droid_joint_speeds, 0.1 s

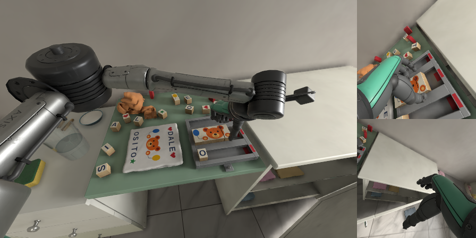R joints 75 129 -22 119 124 -77 10, 353 -408 312, 0 0 -100, 100 0 0, 96, tips 15 -12 123, 21 106 124, 4 106 125, -13 107 122, -28 104 102. L joints 114 14 -97 103 61 -97 109, 522 -36 49, 0 2 -100, -93 -37 -1, 43, tips 15 -7 124, 15 -86 125, 6 -44 66, -10 -42 58, -22 -40 53. Torso joints 129. Base. Head 15 28. Camera 212 23 376, 68 22 -70, 24 -97 -7

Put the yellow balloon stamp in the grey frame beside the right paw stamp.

[-0.01, 0.00, 0.00, 0.00, 0.00, 0.00, 0.01, 0.00, 0.000, 0.000, 0.000, 0.000, 0.000, 0.000, 0.000, 0.000, 0.000, 0.000, 0.000, 0.000, 0.000, 0.000, 0.000, 0.10, 0.31, 0.04, -0.10, 0.13, 0.07, -0.25, 0.54, 0.000, 0.000, 0.000, 0.000, 0.000, 0.000, 0.000, 0.008, 0.032, 0.000, 0.000, 0.000, 0.001, 0.009, 0.003, 0.001, 0.000, 0.000, 0.00, 0.00, 0.00]
